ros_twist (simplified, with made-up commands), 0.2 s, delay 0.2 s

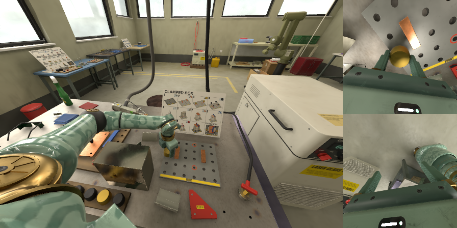R 267 -480 252, -1 0 -100, -91 42 1, 110. L 465 274 53, 0 0 -100, -36 -93 0, 52. Base. Head 33 37. Camera 152 48 606, 67 44 -60, 55 -84 0

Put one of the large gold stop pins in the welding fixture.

right_twist: {linear: {x: 0.000, y: 0.000, z: 0.000}, angular: {x: 0.00, y: 0.00, z: 0.00}}
right_gripper: {position: 0.110}
left_twist: {linear: {x: -0.006, y: -0.001, z: -0.021}, angular: {x: 0.00, y: 0.00, z: 0.00}}
left_gripper: {position: 0.041}
cmd_vel: {linear: {x: 0.000, y: 0.000}, angular: {z: 0.00}}
head: {pan: 0.00, tilt: 0.00}
